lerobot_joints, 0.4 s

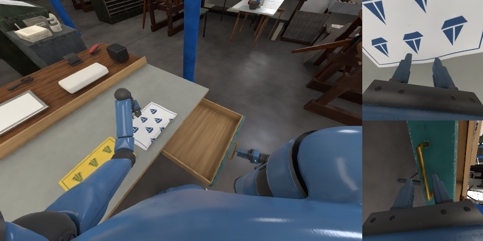R joints 76 8 71 53 -111 -26, 313 -460 733, 61 62 -49, 35 35 87, 40. L joints -3 33 83 -1 -104 22, 654 188 891, 20 0 -98, -33 94 -7, 46. Torso joints 627. Base. Head -11 55. Camera 101 -14 1542, 56 -11 -82, -20 -98 0
{"right_j1.pos": 75.8, "right_j2.pos": 8.5, "right_j3.pos": 71.1, "right_j4.pos": 52.5, "right_j5.pos": -110.9, "right_j6.pos": -25.7, "right_grip.pos": 42, "left_j1.pos": -3.0, "left_j2.pos": 32.6, "left_j3.pos": 83.0, "left_j4.pos": -0.6, "left_j5.pos": -103.8, "left_j6.pos": 22.4, "left_grip.pos": 49, "t1.pos": 627.0, "forward.pos": 0.0, "left.pos": 0.0, "turn_left.pos": 0.0, "pan.pos": -11.3, "tilt.pos": 55.1}

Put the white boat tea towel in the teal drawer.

{"right_j1.pos": 75.6, "right_j2.pos": 6.0, "right_j3.pos": 81.8, "right_j4.pos": 51.8, "right_j5.pos": -112.2, "right_j6.pos": -25.9, "right_grip.pos": 48, "left_j1.pos": -3.0, "left_j2.pos": 32.6, "left_j3.pos": 83.0, "left_j4.pos": -0.7, "left_j5.pos": -103.8, "left_j6.pos": 22.4, "left_grip.pos": 49, "t1.pos": 627.0, "forward.pos": 0.0, "left.pos": 0.1, "turn_left.pos": 0.0, "pan.pos": -11.3, "tilt.pos": 55.1}
